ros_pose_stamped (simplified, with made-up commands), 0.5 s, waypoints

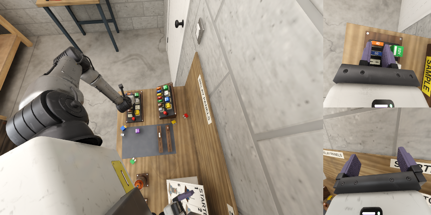R 196 -155 392, 92 -11 38, -19 -97 16, 94. L 225 527 65, 34 62 -70, 88 -48 0, 28. Base. Head 56 69. Camera 191 47 906, 20 30 -93, 83 -56 0
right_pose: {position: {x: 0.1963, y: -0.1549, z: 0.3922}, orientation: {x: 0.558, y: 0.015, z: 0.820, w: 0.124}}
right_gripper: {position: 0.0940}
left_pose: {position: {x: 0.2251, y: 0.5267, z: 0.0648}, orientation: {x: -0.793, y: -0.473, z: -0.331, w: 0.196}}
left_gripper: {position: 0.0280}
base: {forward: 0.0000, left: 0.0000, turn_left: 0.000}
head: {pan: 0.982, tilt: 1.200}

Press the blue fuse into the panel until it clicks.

right_pose: {position: {x: 0.1962, y: -0.1562, z: 0.3929}, orientation: {x: 0.558, y: 0.016, z: 0.820, w: 0.125}}
left_pose: {position: {x: 0.2258, y: 0.5261, z: 0.0659}, orientation: {x: -0.794, y: -0.473, z: -0.328, w: 0.195}}
left_gripper: {position: 0.0220}
head: {pan: 0.980, tilt: 1.200}
